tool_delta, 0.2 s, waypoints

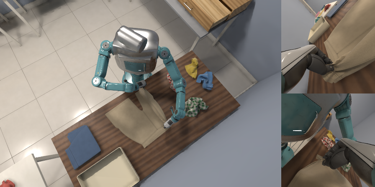R 19 1294 463, 11 99 7, 87 -13 48, 0, tips 14 34 125, 21 48 125, 5 50 126. L 238 1405 130, 4 100 -5, 72 1 70, 0, tips 16 -37 125, 22 -49 125, 8 -51 124. Base. Camera 1487, 0 96 29, 100 0 0

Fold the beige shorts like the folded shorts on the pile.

R500498500499500500500t506541479i497476487m500486491 L500498500500500500500t505460479i495527485m497511494 B533463500
